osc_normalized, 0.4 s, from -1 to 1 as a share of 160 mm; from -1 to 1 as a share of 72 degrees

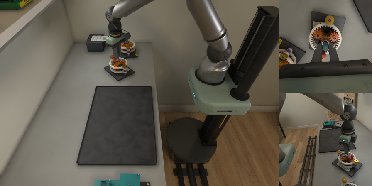R 565 -91 118, 0 0 -100, 57 82 0, 17. Base. Camera 441 762 662, 0 -71 -71, -100 0 1

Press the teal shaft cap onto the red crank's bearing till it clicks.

[-0.003, 0.000, -0.029, 0.000, 0.000, 0.000, 0.86, 0.000, 0.000, 0.000]
